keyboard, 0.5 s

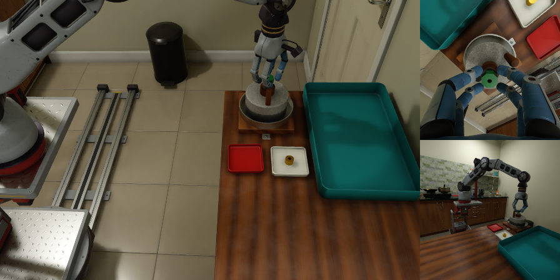R 139 652 813, 0 100 0, -66 0 -75, 24, tips 19 -20 146, 18 20 146, -18 20 146, -18 -20 147. Camera 1624, -4 75 66, 100 5 0

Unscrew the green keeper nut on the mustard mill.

> x14 thumb 0 6 0 index 0 -6 0 middle 0 -6 0 ring 0 8 0
